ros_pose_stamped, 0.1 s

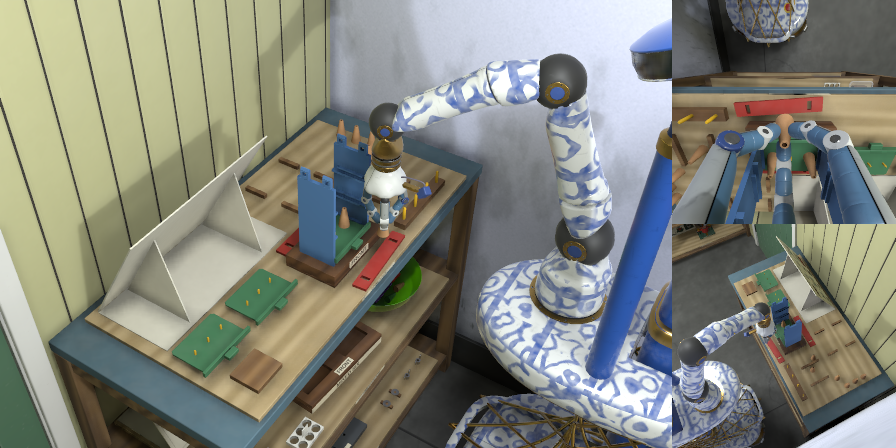R 451 108 154, -1 -1 -100, 50 87 -1, 11, tips 0 -13 147, 13 7 146, -11 6 147. Base. Camera -161 1246 1290, 40 -63 -67, -84 -54 0
pose: {position: {x: 0.4509, y: 0.1078, z: 0.1543}, orientation: {x: -0.259, y: -0.966, z: 0.005, w: 0.001}}
gripper: {position: 0.0108}
thumb: {thumb_x: 0.0000, thumb_y: -0.0132, thumb_z: 0.1466}
index: {index_x: 0.0128, index_y: 0.0067, index_z: 0.1464}
middle: {middle_x: -0.0110, middle_y: 0.0061, middle_z: 0.1467}
base: {forward: 0.0000, left: 0.0000, turn_left: 0.000}

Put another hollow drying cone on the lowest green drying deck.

pose: {position: {x: 0.4787, y: 0.1223, z: 0.1281}, orientation: {x: -0.259, y: -0.966, z: 0.002, w: 0.000}}
gripper: {position: 0.0000}
thumb: {thumb_x: 0.0000, thumb_y: -0.0084, thumb_z: 0.1443}
index: {index_x: 0.0062, index_y: 0.0035, index_z: 0.1431}
middle: {middle_x: -0.0040, middle_y: 0.0018, middle_z: 0.1427}
base: {forward: -0.0001, left: 0.0000, turn_left: 0.000}
